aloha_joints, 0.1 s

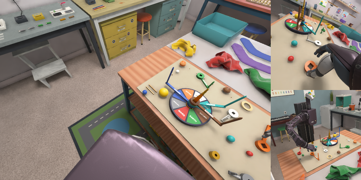R joints 86 69 -107 63 141 -69 -67, 458 -386 60, -23 20 -95, 63 78 1, 56, tips 13 5 104, 20 73 105, 5 73 105, -8 33 55, -18 33 50. Torso joints 569. Base. Camera 106 38 520, 43 32 -85, 59 -80 0
[1.504, 1.212, -1.862, 1.105, 2.468, -1.212, -1.177, 0.69, 0.013, 0.005, 0.104, 0.020, 0.073, 0.105, 0.005, 0.073, 0.105, -0.008, 0.033, 0.055, -0.018, 0.033, 0.050, 0.569, 0.000, 0.000, 0.000]

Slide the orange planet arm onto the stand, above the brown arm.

[1.482, 1.204, -1.859, 1.094, 2.476, -1.201, -1.193, 0.69, 0.013, 0.005, 0.104, 0.020, 0.073, 0.105, 0.005, 0.074, 0.105, -0.008, 0.033, 0.055, -0.018, 0.032, 0.049, 0.569, 0.000, 0.000, 0.000]
